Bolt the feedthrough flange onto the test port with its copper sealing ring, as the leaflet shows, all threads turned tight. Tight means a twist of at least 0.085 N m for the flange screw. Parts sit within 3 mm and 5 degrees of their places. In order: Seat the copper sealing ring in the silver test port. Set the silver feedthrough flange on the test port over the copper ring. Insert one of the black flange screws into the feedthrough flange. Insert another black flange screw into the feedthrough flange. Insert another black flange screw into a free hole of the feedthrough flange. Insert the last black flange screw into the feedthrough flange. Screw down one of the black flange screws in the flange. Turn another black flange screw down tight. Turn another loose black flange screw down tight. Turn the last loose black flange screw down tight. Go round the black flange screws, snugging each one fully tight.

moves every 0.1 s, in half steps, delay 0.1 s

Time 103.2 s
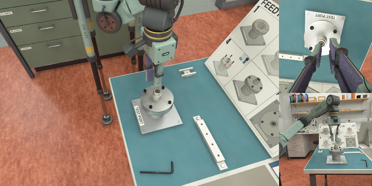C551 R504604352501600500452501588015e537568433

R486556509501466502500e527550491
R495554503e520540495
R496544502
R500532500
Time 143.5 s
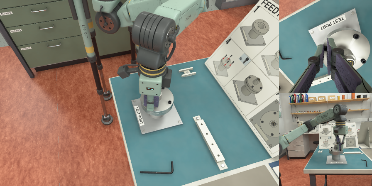C551 R502619339500600500516500599004e538580419

hold
hold
R500492500
R500474500
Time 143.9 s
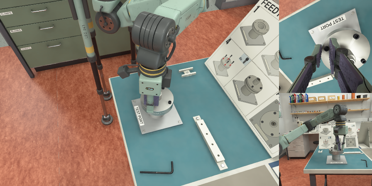C551 R502619339500600500516500599015e538580419

R500450500
R501428502
R498414510500500500540
R491402527500500500540
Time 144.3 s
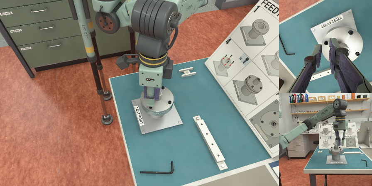C551 R502609340500600500516500599015e536575419

R484404545500500500540
R482430560500500500539
R483460562
R487488551
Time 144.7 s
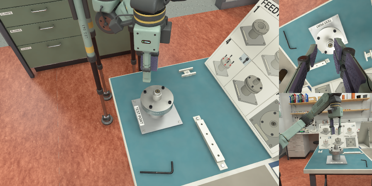C551 R499590348500600499516501599037e533567424

R491504531
R496506515
hold
R500502500
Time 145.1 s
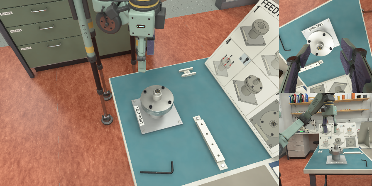C551 R497588356500600499516501599060e534566429

hold
hold
hold
hold
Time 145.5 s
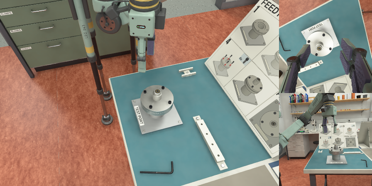C551 R497589356500600500516500599060e534566429

hold
hold
hold
hold
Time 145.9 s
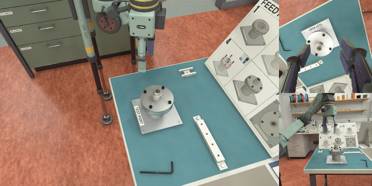C551 R497589356500600500516500599060e534566429

hold
hold
hold
hold
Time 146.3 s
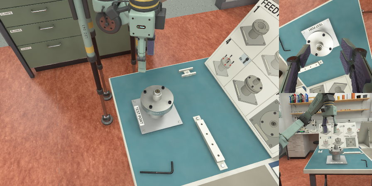C551 R497589356500600500516500599060e534566429

done
